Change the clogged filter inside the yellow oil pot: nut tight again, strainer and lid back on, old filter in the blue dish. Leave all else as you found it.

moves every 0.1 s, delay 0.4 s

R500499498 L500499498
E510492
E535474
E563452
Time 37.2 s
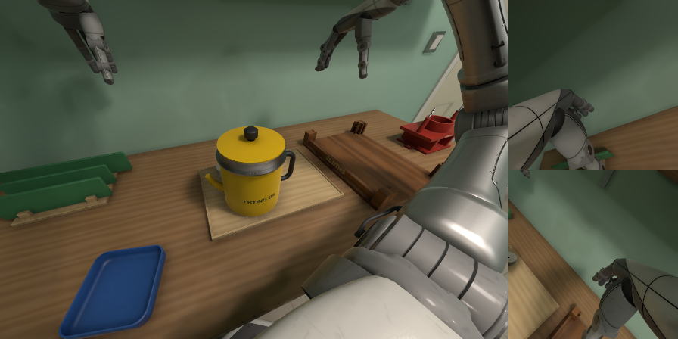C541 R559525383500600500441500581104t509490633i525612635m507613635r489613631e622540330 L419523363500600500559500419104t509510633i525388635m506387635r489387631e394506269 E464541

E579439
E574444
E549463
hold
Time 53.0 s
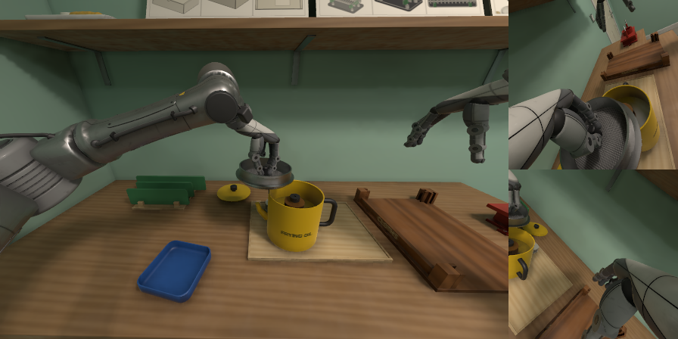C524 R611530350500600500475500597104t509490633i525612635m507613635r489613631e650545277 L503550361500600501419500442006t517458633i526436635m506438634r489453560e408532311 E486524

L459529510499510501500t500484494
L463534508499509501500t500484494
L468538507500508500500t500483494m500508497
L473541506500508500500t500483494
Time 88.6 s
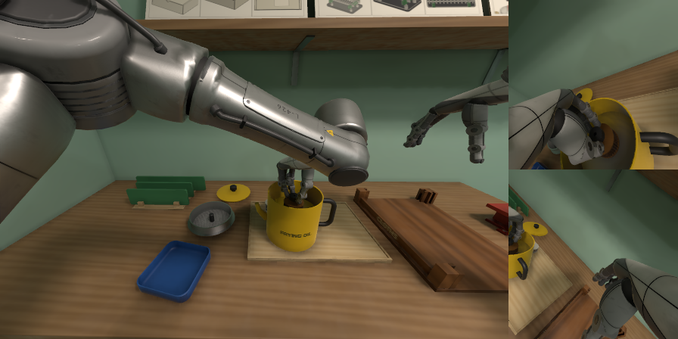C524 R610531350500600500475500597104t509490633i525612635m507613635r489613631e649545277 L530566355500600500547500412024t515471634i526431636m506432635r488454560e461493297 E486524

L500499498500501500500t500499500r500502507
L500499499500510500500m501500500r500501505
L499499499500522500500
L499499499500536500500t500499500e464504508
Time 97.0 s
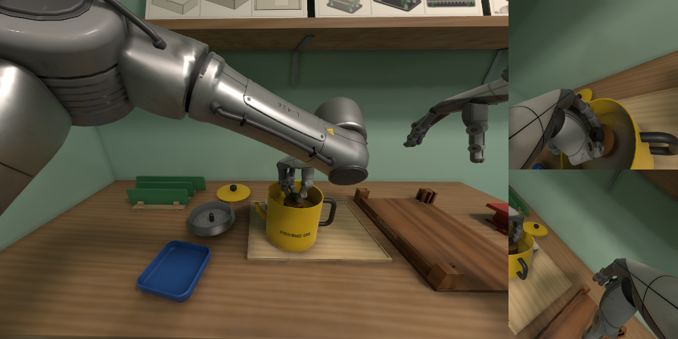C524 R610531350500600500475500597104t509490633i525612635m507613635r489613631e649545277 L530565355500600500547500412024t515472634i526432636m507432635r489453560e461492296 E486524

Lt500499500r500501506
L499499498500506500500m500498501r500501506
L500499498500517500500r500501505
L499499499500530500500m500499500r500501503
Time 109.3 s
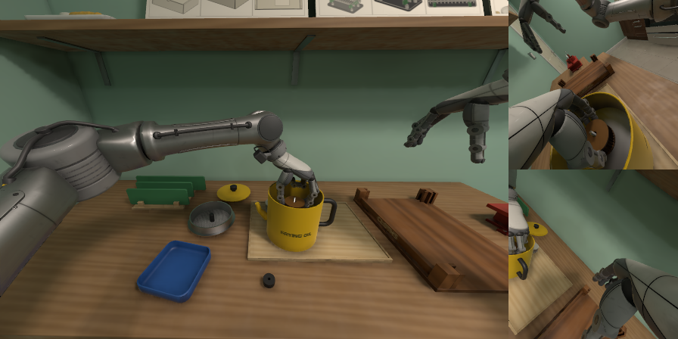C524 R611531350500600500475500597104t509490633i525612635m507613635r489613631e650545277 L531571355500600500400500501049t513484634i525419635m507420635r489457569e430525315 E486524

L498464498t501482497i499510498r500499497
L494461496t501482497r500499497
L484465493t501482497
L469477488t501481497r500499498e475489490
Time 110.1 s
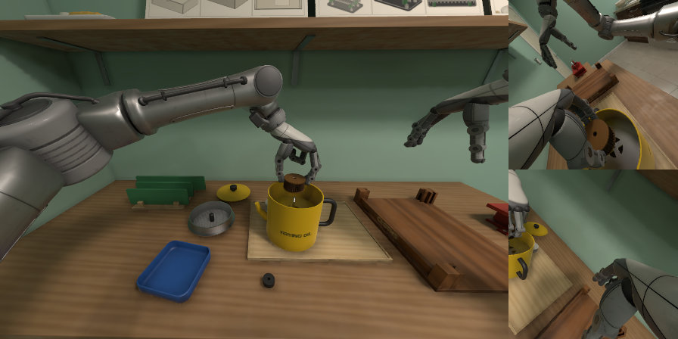C524 R610531350500600500475500597104t509490633i525612635m507613635r489613631e649545277 L527549353500600501400500501048t513484634i526420635m507420635r489455562e425515310 E486524

L452518480t501481497e455513483
L452520481t501481497e457514481
L452522481t501481497e458515478
L453524481t501481497e460516477
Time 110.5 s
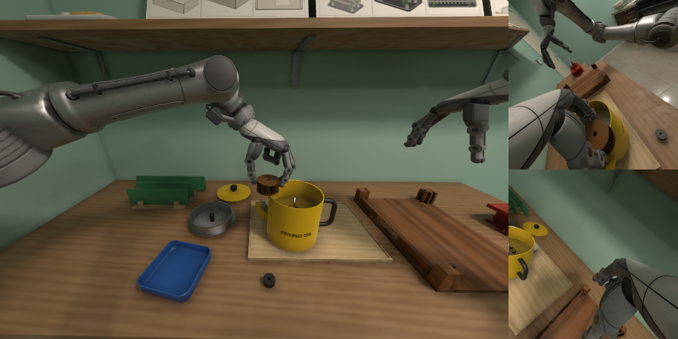C524 R611530350500600500475500597104t509490633i525612635m507613635r489613631e650545277 L506551345500600501400500501048t513484634i526420635m507420635r489453560e404516303 E486524

L453525481t501481497e462517475
L454526482t501481497e464517473
L455528482t501481497e467518472
L456529482t501481497e469518470
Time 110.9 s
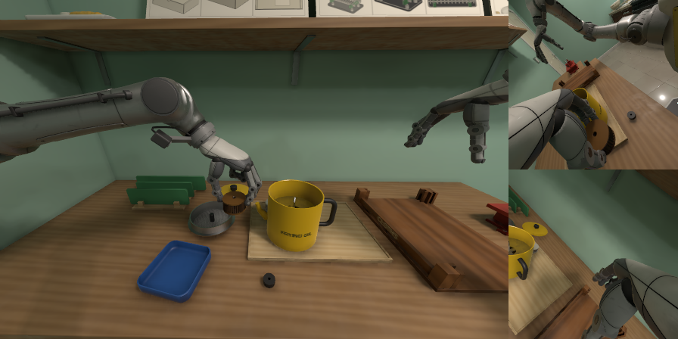C524 R611530350500600500475500597104t509490633i525612635m507613635r489613631e650545277 L486560337500600501400500501048t513484634i526420635m507420635r489453560e385522293 E486524

L460529483t501481497e473517471
L469527487t501481497e481514478
L479522491t501481497
L489512495t501481497
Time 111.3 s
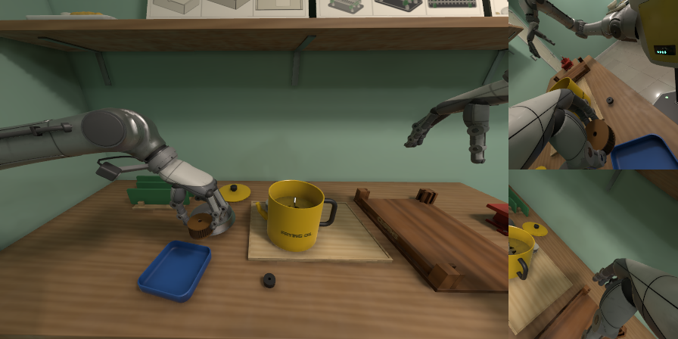C524 R611531350500600500475500597104t509490633i525612635m507613635r489613631e650545277 L467572330500600501400500501048t513484634i526420635m507420635r489453560e369530280 E486524

Lt501481497
Lt501481497
Lt501481497
L499502499t501481497
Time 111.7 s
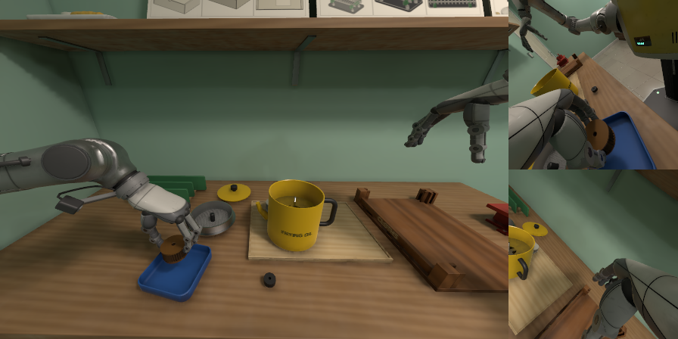C524 R611530350500600500475500597104t509490633i525612635m507613635r489613631e650545277 L455582325500600501400500501048t513484634i526420635m507420635r489453560e363534272 E486524

L499509499t501481497
L500516499t501481497
L500518499t501481497
L500518499t501481497
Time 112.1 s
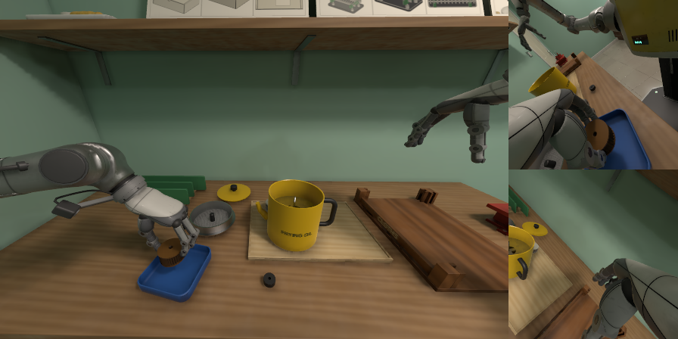C524 R611530350500600500475500597104t509490633i525612635m507613635r489613631e650545277 L455583325500600500400500501048t513484634i526420635m507420635r489453560e363534272 E486524

L499518499t501481497
L499516498t501488499i499506499m500506499
L499509499t500497500i500501500m500501500
Lt500501500i500499500m500499500
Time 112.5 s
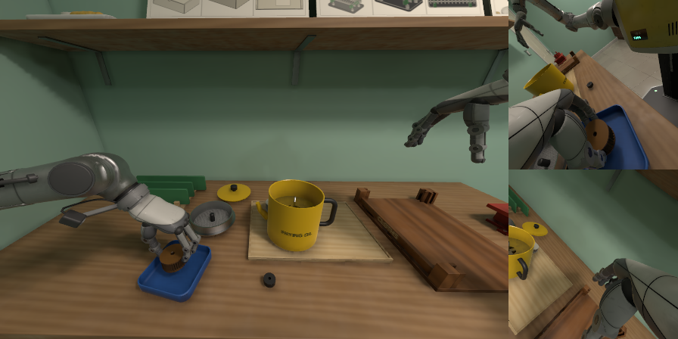C524 R611530350500600500475500597104t509490633i525612635m507613635r489613631e650545277 L455590325500600500400500501048t513484634i526420635m507420635r489453560e362538273 E486524

hold
Li500499500m500499500
Lt500501500i500499500m500499500
Lt499503500i500496500m500496500
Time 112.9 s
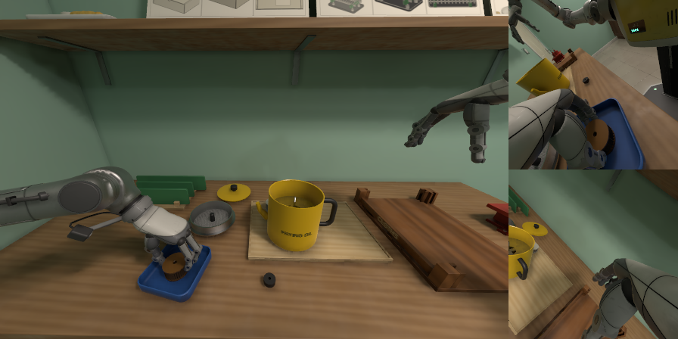C524 R611530350500600500475500597104t509490633i525612635m507613635r489613631e650545277 L455595325500600500400500501049t513485634i526420635m507420635r489453560e362541273 E486524

Lt499507500i500491500m500491500r500502504
Lt499505500i500491500m500491500r500503507
Lt500501500r500503507
L500495498r500501506
L500484499t500501500i500498500m500497500r500500504e502490500
L504473503500499500500t500501500m500498500
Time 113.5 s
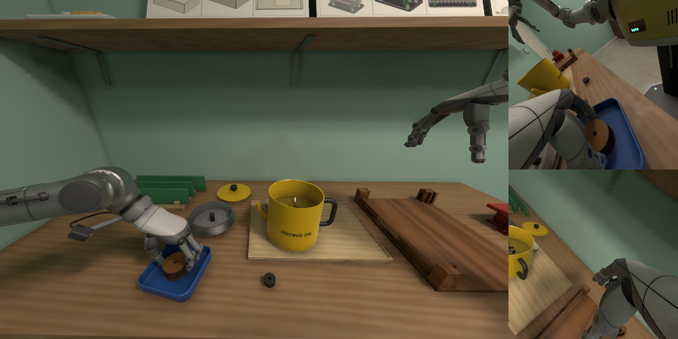C524 R611530350500600500475500597104t509490633i525612635m507613635r489613631e650545277 L455595325500600500400500501063t512491634i526412636m507412635r489455563e362541273 E486524

L513468511500498500500
L522466519500498500500r500500501
L528466526500497500500
L531466529500497500500e530483531
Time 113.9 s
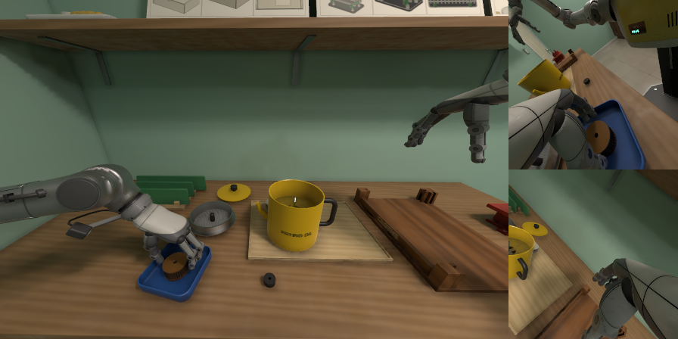C524 R611530350500600500475500597104t509490633i525612635m507613635r489613631e650545277 L455591325500600500400500501069t512492634i526407635m507407635r489456570e363537273 E486524

L532467529501497500500e532483530
L533469529501496500500e534485529
L534472530501496499500e536486528
L535474532501496499500
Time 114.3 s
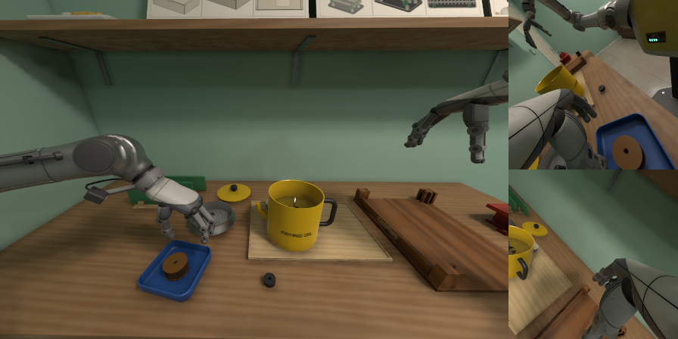C524 R611531350500600500475500597104t509490633i525612635m507613635r489613631e650545277 L465576335500600500400500497069t512492634i526407635m507407635r489456571e373531285 E486524

L535476533501496500500
L536480533501496500500
L537484534501496500500e547492523
L538489535501495499500e549494521
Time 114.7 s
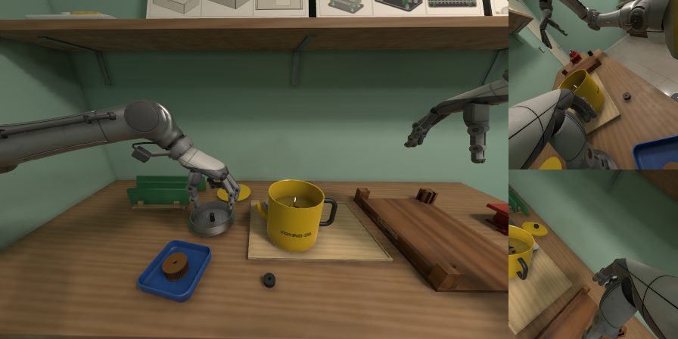C524 R611530350500600500475500597104t509490633i525612635m507613635r489613631e650545277 L480564349500600500400500492069t512492634i526407635m507407635r489456571e389524298 E486524

L539496536502495499500e550499520
L537506535502496500500e550506519
L534519532502496500500e547512518
L529531527502496500500e538519515
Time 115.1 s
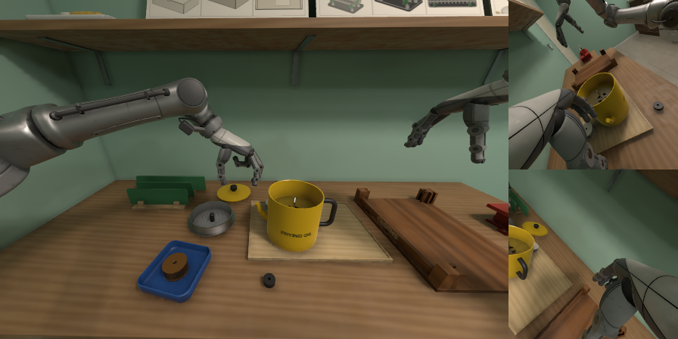C524 R611531350500600500475500597104t509490633i525612635m507613635r489613631e650545277 L496556364500600499401499486069t512492634i526407635m507407635r489456571e409520308 E486524

L520542520502497500500e525523512
L512548513501497499500
L506548507501497499500
L502539503
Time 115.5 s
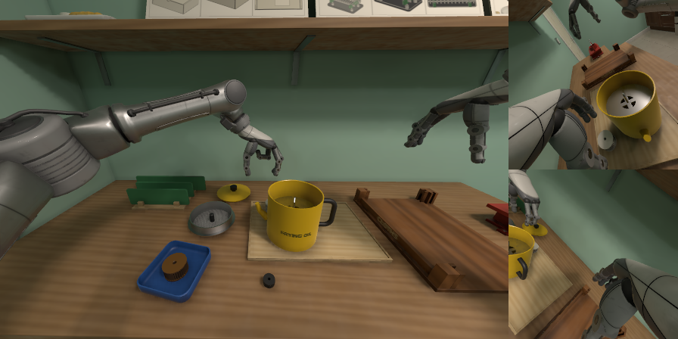C524 R611531350500600500475500597104t509490633i525612635m507613635r489613631e649545277 L512560379499600499402499480069t512492634i526407635m507407635r489456571e428525315 E486524

L500521500
L499506498501499500500
hold
hold
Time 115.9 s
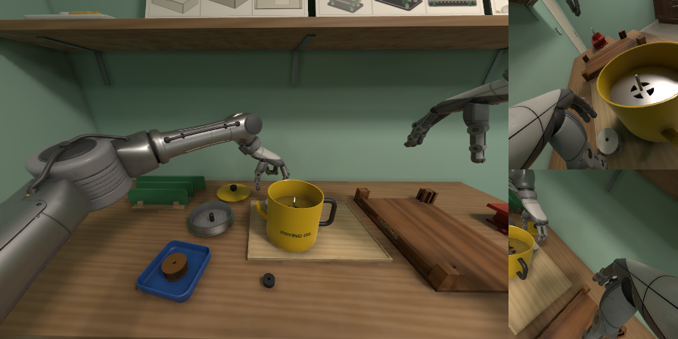C524 R610530350500600500475500597104t509490633i525612635m507613635r489613631e650545277 L517578384500600499403499476069t512492634i526407635m507407635r489456571e431533318 E486524

L503504500
L507510502
L507514501e511507503
L504516500t500498500i500502500m500502500e507507502
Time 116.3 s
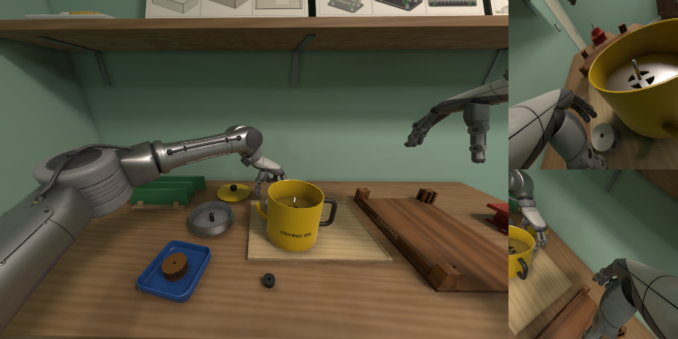C524 R611530350500600500475500597104t509490633i525612635m507613635r489613631e650545277 L517583384500600500403500475069t512492634i526407635m507407635r489456571e430536318 E486524

L501516499t501495500i500505500m500505500
L499514499
L499508499t501496500i500505500m500505500
Lt501496500i500505500m500505500
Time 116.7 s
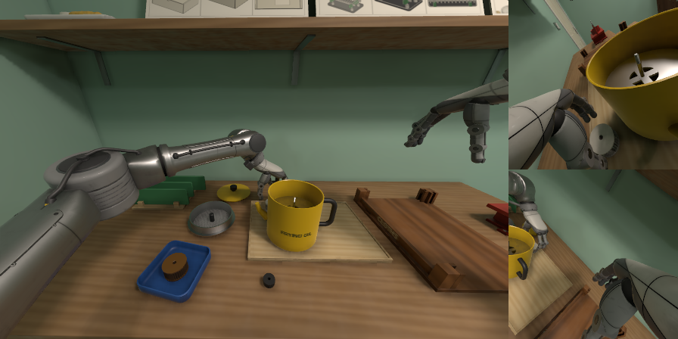C524 R611531350500600500475500597104t509490633i525612635m507613635r489613631e649545277 L520588385500600500403500475069t512492634i526407635m507407635r489456571e433538319 E486524

Lt501496500i500505500m500505500
Lt501496500i500505500m500505500
Lt501496500i500505500m500505500
Lt500501500i499500500m500502500
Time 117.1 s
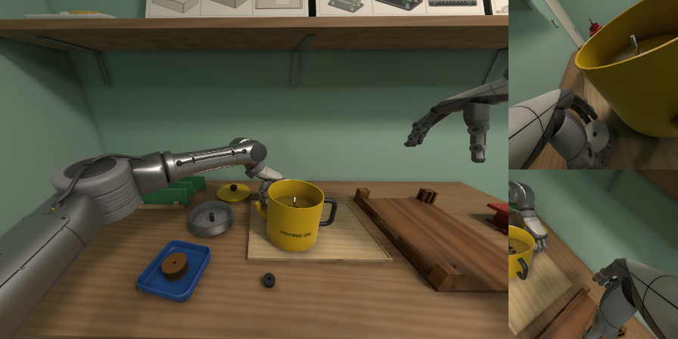C524 R611530350500600500475500597104t509490633i525612635m507613635r489613631e650545277 L520593385500600500403500475058t512487634i526413635m507413635r489456571e433540319 E486524

Lt500494499i499502499m500502499r500500499
Lt501486498i499505499m500505498r500500497
Lt501481497i499508499m500507498
Lt501483498r500500497
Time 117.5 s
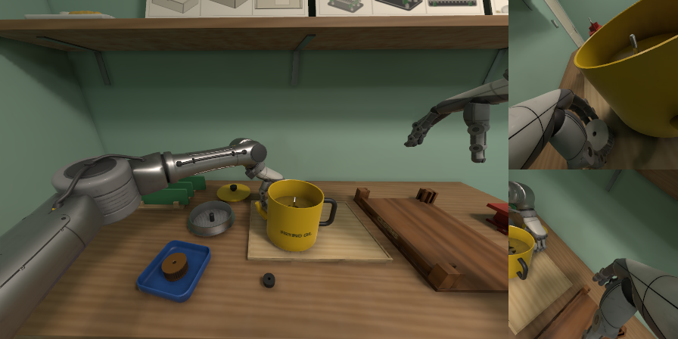C524 R611530350500600500475500597104t509490633i525612635m507613635r489613631e650545277 L520593385500600500403500475052t513485634i526417636m507418636r489456571e433540320 E486524

L499497498t501483498i499510499m499509498r500500497
L499488498t501483498r500500497
L500475498t501483497r500500497
L500460498t501482497m500508498r500499497
L500450496t501482497r500499497e509475495
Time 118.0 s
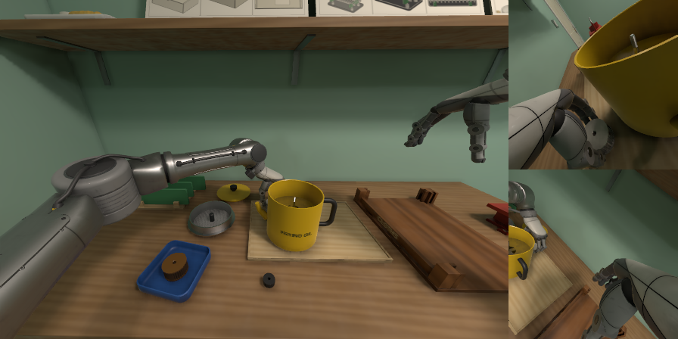C524 R611530350500600500475500597104t509490633i525612635m507613635r489613631e650545277 L520593385500600500403500475049t513482634i525418635m507418635r489456568e433540320 E486524

L501444494t500482497r500499497e511471494
L501444493t500482497e512473493
L502445491t500482497r500499498e514474493
L503446488t500482497e514474492
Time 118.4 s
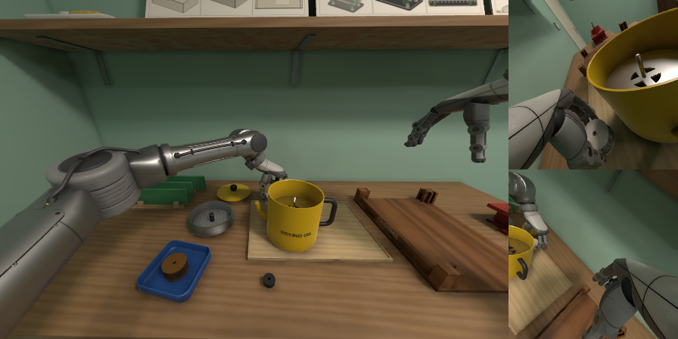C524 R611530350500600500475500597104t509490633i525612635m507613635r489613631e650545277 L520581385500600500403500475048t513483634i525418636m506419635r489456564e434533318 E486524

L505448482t500482497r500499499e511474490
L508452476t500482497e507474488
L511465466t500482497
L514481458t500482497
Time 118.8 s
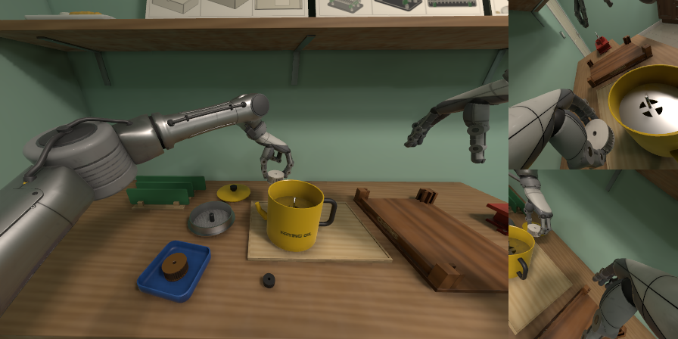C524 R611531350500600500475500597104t509490633i525612635m507613635r489613631e650545277 L521560383500600500403500475048t513483634i525418636m507419635r489455561e437523316 E486524

L514505455t500482497
L513523459t500482497e483497496
L509531469t499482497
L506528481t499482497
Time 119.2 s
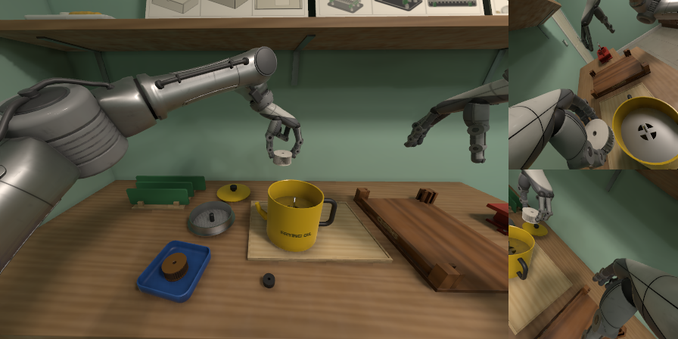C524 R611531350500600500475500597104t509490633i525612635m507613635r489613631e649545277 L524541373500600501403500475048t513483634i525418636m507419635r489454560e438512311 E486524

L503518490t499482497
Lt499482497
Lt499482497
Lt499482497
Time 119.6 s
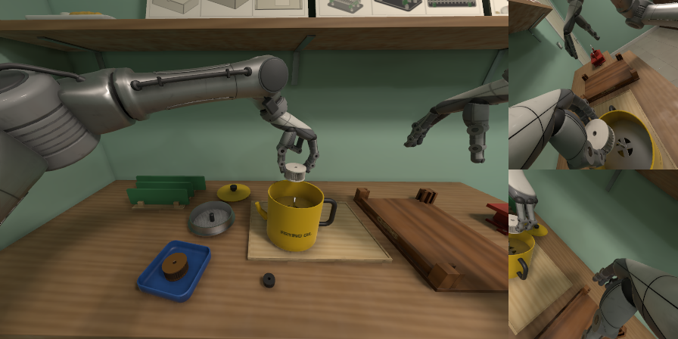C524 R611530350500600500475500597104t509490633i525612635m507613635r489613631e650545277 L531549356499600501403499475048t513483634i525418636m507419635r489454560e430510309 E486524

L499500499t499482497
L498508499t499482497
L497516500t499482497
L497518500t499482497
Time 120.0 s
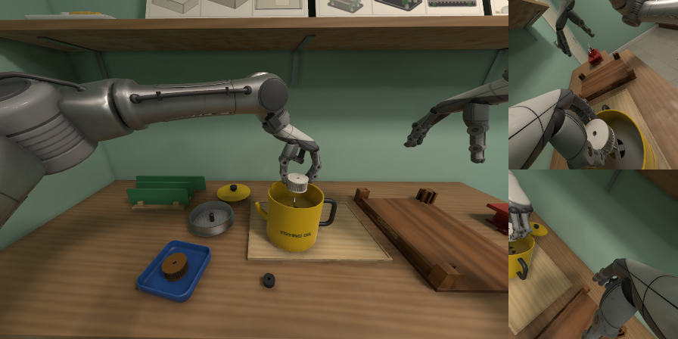C524 R611530350500600500475500597104t509490633i525612635m507613635r489613631e650545277 L531552355500600500403500475048t513483634i525418636m507419635r489454560e429511309 E486524

L499516499t498482497i500509499e499506503
L499516498t498482497e500506503
L499516498t498482497e500507503
L499515499t498482497i499509498e500508503
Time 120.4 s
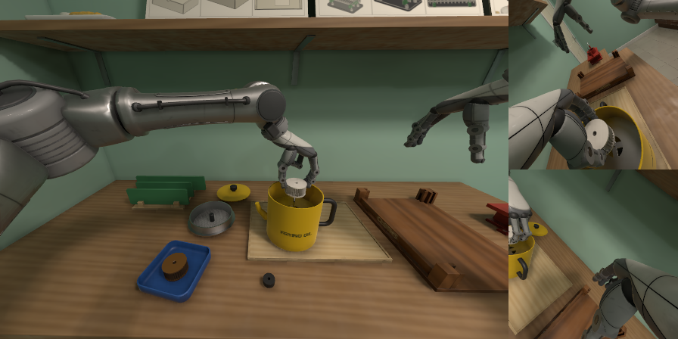C524 R611530350500600500475500597104t509490633i525612635m507613635r489613631e650545277 L531558355500600500403500475048t513483634i525418636m507419635r489454560e428513310 E486524

L499515499t498482497e500508504
L499515499t498482497e500508504
L500514499t498487498i499507499m500506499e501507503
L500508498t499495500i500502500m500502500
